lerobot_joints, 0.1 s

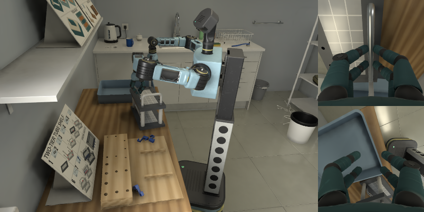R joints 94 67 -90 99 -88 93 32, 477 -340 214, 0 0 -100, -100 0 0, 39, tips 18 -28 131, 19 28 131, -19 27 131, -19 -28 131. L joints 106 29 -104 100 -79 82 101, 460 72 213, 2 1 -100, 85 53 2, 5, tips 19 10 130, 19 -11 131, -19 -11 131, -19 11 131. Torso joints 720. Base. Camera 13 1340 859, 20 -85 -49, -97 -24 2
{"right_j1.pos": 94.1, "right_j2.pos": 67.0, "right_j3.pos": -90.2, "right_j4.pos": 99.1, "right_j5.pos": -87.7, "right_j6.pos": 93.1, "right_j7.pos": 31.9, "right_grip.pos": 35, "right_thumb_x.pos": 18.4, "right_thumb_y.pos": -27.7, "right_thumb_z.pos": 131.2, "right_index_x.pos": 18.6, "right_index_y.pos": 27.8, "right_index_z.pos": 131.0, "right_middle_x.pos": -18.6, "right_middle_y.pos": 27.4, "right_middle_z.pos": 131.0, "right_ring_x.pos": -18.6, "right_ring_y.pos": -27.8, "right_ring_z.pos": 131.0, "left_j1.pos": 105.6, "left_j2.pos": 28.6, "left_j3.pos": -103.6, "left_j4.pos": 99.8, "left_j5.pos": -79.0, "left_j6.pos": 81.7, "left_j7.pos": 100.6, "left_grip.pos": 5, "left_thumb_x.pos": 18.9, "left_thumb_y.pos": 10.3, "left_thumb_z.pos": 130.3, "left_index_x.pos": 18.6, "left_index_y.pos": -11.4, "left_index_z.pos": 131.1, "left_middle_x.pos": -18.6, "left_middle_y.pos": -11.2, "left_middle_z.pos": 130.7, "left_ring_x.pos": -18.6, "left_ring_y.pos": 10.7, "left_ring_z.pos": 130.7, "t1.pos": 719.9, "forward.pos": 0.0, "left.pos": 0.0, "turn_left.pos": 0.0}

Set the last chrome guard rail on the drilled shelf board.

{"right_j1.pos": 94.0, "right_j2.pos": 67.0, "right_j3.pos": -90.3, "right_j4.pos": 99.0, "right_j5.pos": -87.7, "right_j6.pos": 93.1, "right_j7.pos": 31.9, "right_grip.pos": 35, "right_thumb_x.pos": 18.4, "right_thumb_y.pos": -27.7, "right_thumb_z.pos": 131.3, "right_index_x.pos": 18.6, "right_index_y.pos": 28.1, "right_index_z.pos": 131.0, "right_middle_x.pos": -18.6, "right_middle_y.pos": 27.8, "right_middle_z.pos": 131.1, "right_ring_x.pos": -18.6, "right_ring_y.pos": -27.7, "right_ring_z.pos": 131.0, "left_j1.pos": 105.2, "left_j2.pos": 28.6, "left_j3.pos": -103.9, "left_j4.pos": 99.8, "left_j5.pos": -79.5, "left_j6.pos": 81.1, "left_j7.pos": 100.6, "left_grip.pos": 0, "left_thumb_x.pos": 18.8, "left_thumb_y.pos": -4.1, "left_thumb_z.pos": 123.2, "left_index_x.pos": 18.6, "left_index_y.pos": 14.0, "left_index_z.pos": 117.4, "left_middle_x.pos": -18.6, "left_middle_y.pos": 12.1, "left_middle_z.pos": 118.2, "left_ring_x.pos": -18.6, "left_ring_y.pos": -11.5, "left_ring_z.pos": 118.3, "t1.pos": 719.9, "forward.pos": -0.1, "left.pos": 0.2, "turn_left.pos": 0.0}
